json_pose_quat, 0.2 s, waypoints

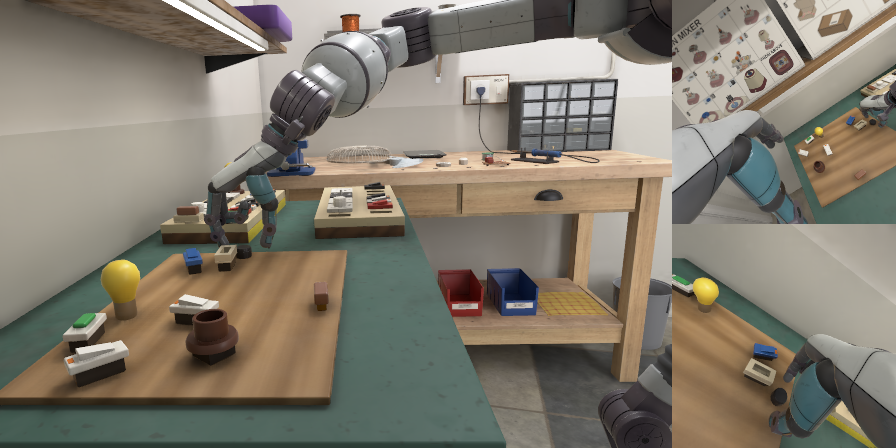R 810 -30 43, -1 0 -100, 100 1 -1, 34, tips 22 20 153, 21 95 155, 9 55 92. L 610 330 412, 0 0 -100, -100 0 0, 119, tips 22 14 152, 30 -130 154, 6 -130 154. Base. Camera 586 748 261, 8 -97 -24, -100 -7 -4
{"right": {"position": [0.810, -0.030, 0.043], "rotation": [0.004, -0.705, -0.709, 0.003], "gripper": 0.034, "thumb": [0.022, 0.020, 0.153], "index": [0.021, 0.095, 0.155], "middle": [0.009, 0.055, 0.092]}, "left": {"position": [0.610, 0.330, 0.412], "rotation": [0.001, 0.707, -0.707, 0.001], "gripper": 0.119, "thumb": [0.022, 0.014, 0.152], "index": [0.030, -0.130, 0.154], "middle": [0.006, -0.130, 0.154]}, "base": [0.000, 0.000, 0.000]}

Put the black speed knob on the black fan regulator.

{"right": {"position": [0.810, -0.030, 0.033], "rotation": [0.004, -0.704, -0.710, 0.002], "gripper": 0.021, "thumb": [0.022, 0.030, 0.153], "index": [0.022, 0.084, 0.155]}}
